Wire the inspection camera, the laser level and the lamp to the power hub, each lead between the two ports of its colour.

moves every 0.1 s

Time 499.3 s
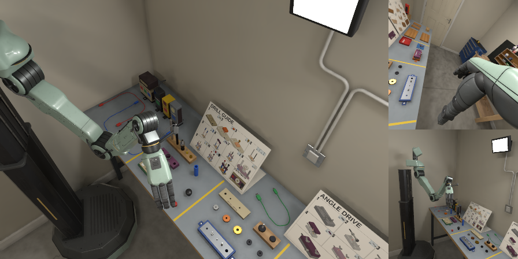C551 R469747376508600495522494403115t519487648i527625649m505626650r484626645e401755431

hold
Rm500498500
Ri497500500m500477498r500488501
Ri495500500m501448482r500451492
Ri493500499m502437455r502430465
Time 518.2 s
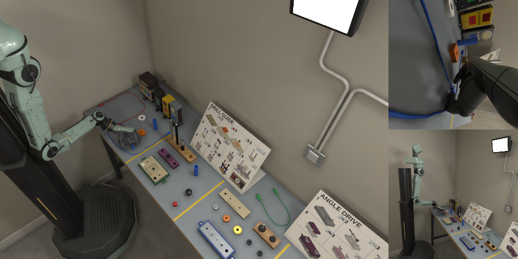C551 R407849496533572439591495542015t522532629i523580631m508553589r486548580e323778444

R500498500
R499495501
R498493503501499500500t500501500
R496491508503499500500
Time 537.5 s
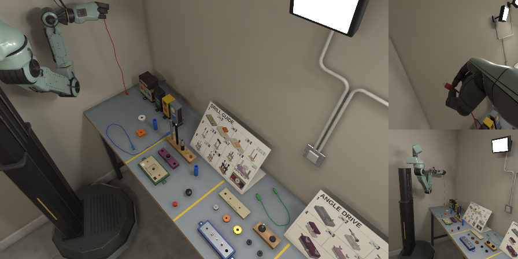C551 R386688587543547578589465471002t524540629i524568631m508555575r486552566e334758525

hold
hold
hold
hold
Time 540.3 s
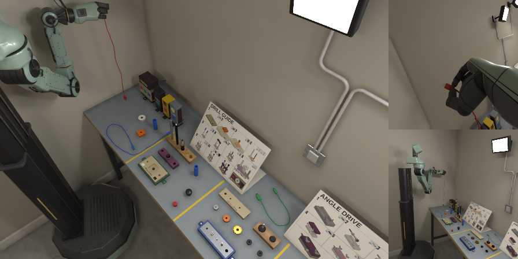C551 R386688587543547578589465471002t523540629i525568631m508555575r486552567e334758525

hold
hold
hold
hold
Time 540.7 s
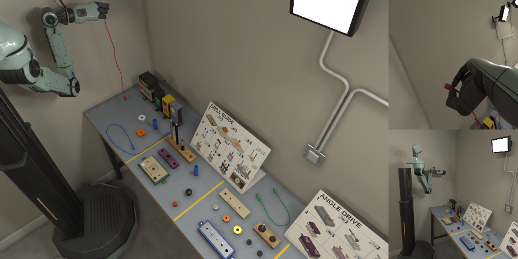C551 R386688587543547578589465471002t523540629i525568631m508555575r486552567e334758525

hold
hold
hold
hold
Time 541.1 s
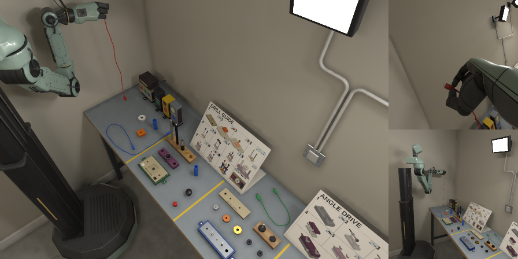C551 R386688587543547578589465471002t523540629i525568631m508555575r486552567e334758525

hold
hold
hold
hold
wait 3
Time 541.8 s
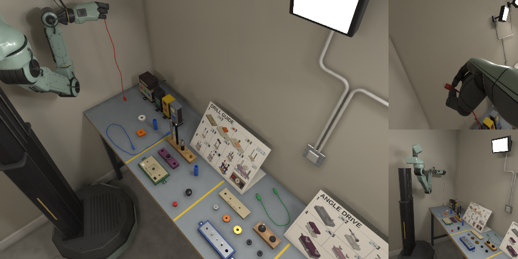C551 R386688587543547578589465471002t523540629i525568631m508555575r486552567e334758525

hold
R501505502
R503511503501501501500
R504517504501502501500
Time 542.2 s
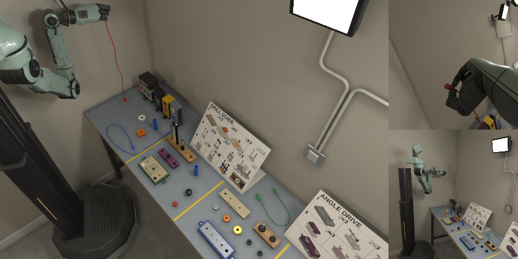C551 R387691588543546577589467470002t523540629i525568631m508555575r486552567e334759523

R504520505502503501500
R503526504502504501500
R500531501501503501500
R494535495500503501500
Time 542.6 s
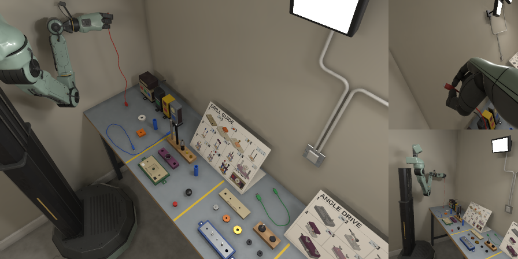C551 R388704589546546576588468465002t523540629i525568631m508555575r486552567e334765514

R489538489499503501500
R485540483499502501500
R482541479498502501500i502490494
R482542477497502502500t501512495i502488493
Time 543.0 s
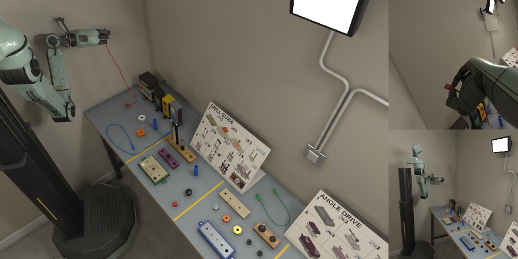C551 R380722582548548574587469463002t523540629i525567631m508555575r486552567e330774497

R483543476496502502500t501514493i502487491
R485543476495502502500t502516492i503485490
R488544476495502502500t502518491i504483489
R490544476494501502500t502519490i504481488
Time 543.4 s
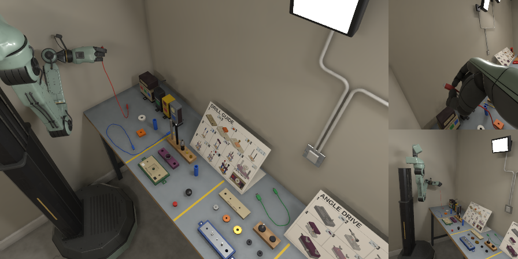C551 R374741571549553569587468462002t523540629i524568631m508555575r486552567e330778477

R492545475493501502500
R495545476493502502500i504481487
R498545477493503502500
R503546479492504504500
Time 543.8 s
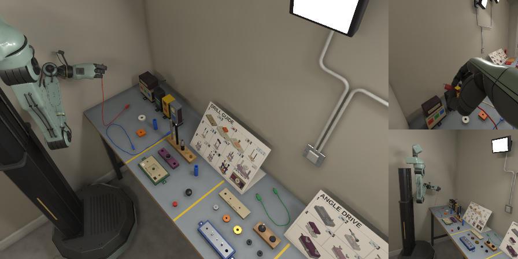C551 R372762560550561562587467463002t522540628i525567631m508555575r486552567e333780460

R507547482492505505500
R512546485493507507500
R516545487493508508500
R520544490493509509500
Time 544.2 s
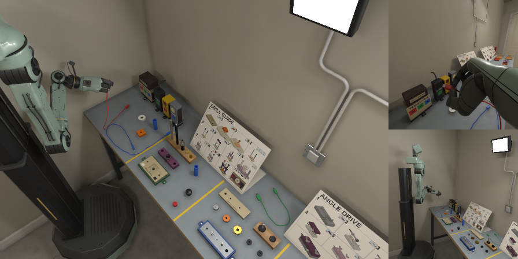C551 R378783553549572550586472457002t522540628i525567631m508555575r486552567e334779453

R524544493493511509500
R528542496493512510500
R530540498494512511500
R532539499494512511500
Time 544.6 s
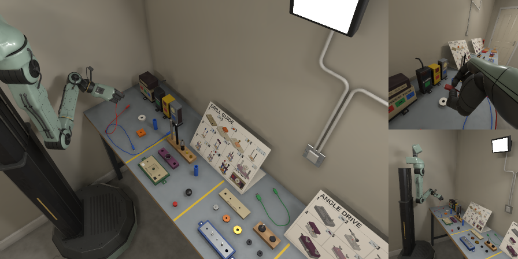C551 R391802550544583534581481444002t522540628i525567631m508555575r486552567e332780459

R534538500494512511500
R536536501495512511500
R538535502495512511500
R539533503496511511500
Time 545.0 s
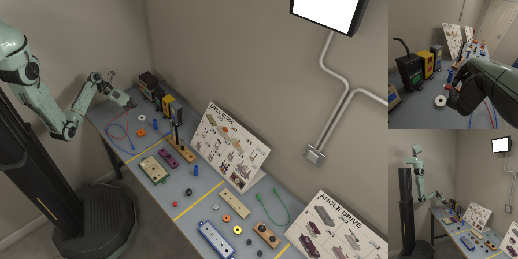C551 R406819550534592521572489431002t522540628i525567631m508555575r486552567e335779472

R540530504497510510500
R539525504497509509500
R535520504498507508500
R529515504499506507500
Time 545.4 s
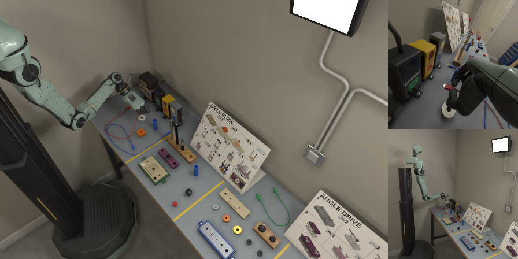C551 R422831550523596514563496423002t522540628i525567631m508555576r486552567e345776487

R523512504499505505500
R517508503499503504500
R512505502499502502500
R507503501500501501500
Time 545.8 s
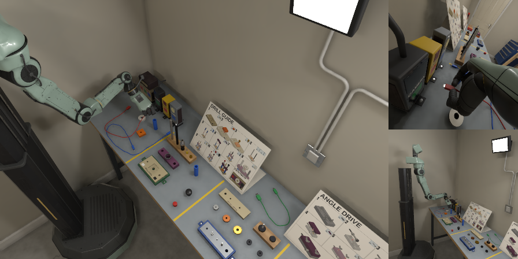C551 R429835551518598511559498420002t522540628i525567631m508555575r486552567e351773494

R503501501t503515493i502485490
Rt503511495i502488492m500500499r500500499
R500500500t502508497i500491494
hold
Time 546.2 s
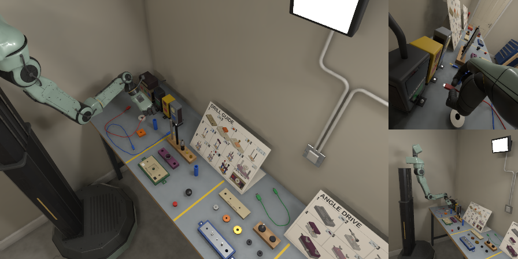C551 R429835552518598512560499420002t523540629i526567631m508555575r486552566e352772494

hold
hold
hold
R507500499499501500500
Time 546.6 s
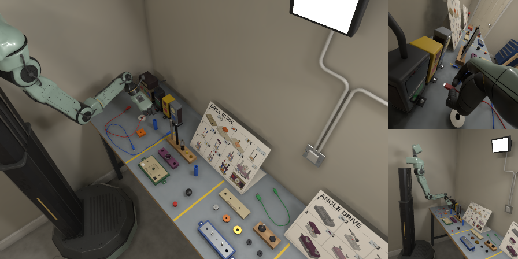C551 R429835552518598511559498420002t523540629i525567631m508555575r486552566e352772494

R514500499
R518500500499501500500
R519500500499501500500
R518500499499501500500
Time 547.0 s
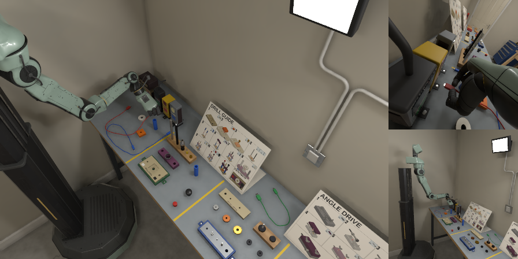C551 R437835551518598509558497419002t523540629i525567631m508555575r486552566e357770498

R516500499499501500500
R514501499499501499500m500499501r500500501
R511501499
R507502499t501509496
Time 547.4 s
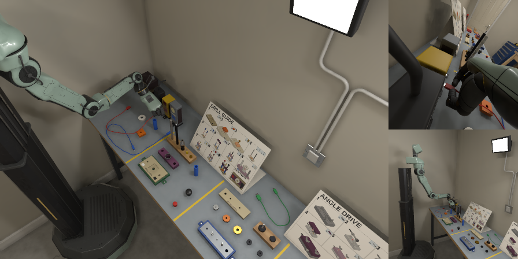C551 R443836551519598508557496418001t523540629i525567631m508554575r486552567e360768500

R505501499500501500500
R504500500
R503500501500500500500
R502500502
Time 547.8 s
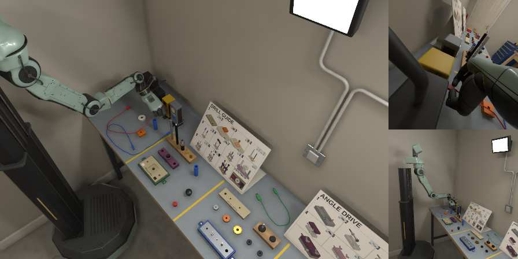C551 R444836551518598508557496418001t523540629i525567631m508554575r486552567e362767501

R502500502
R502500502
R502500501
R503499502t502511495i502489494
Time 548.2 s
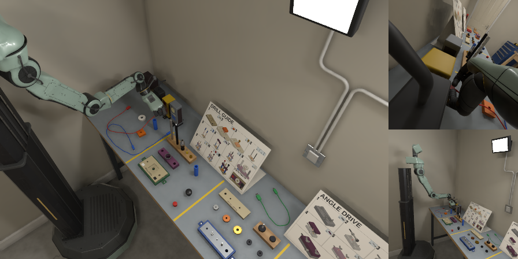C551 R445836551518598508557496418001t523540629i525568631m508554575r486552567e363766502

Rt502513494i502488493
Rt502515493i502486491
R503500502t502517492i503484490
Rt503518491i501482488
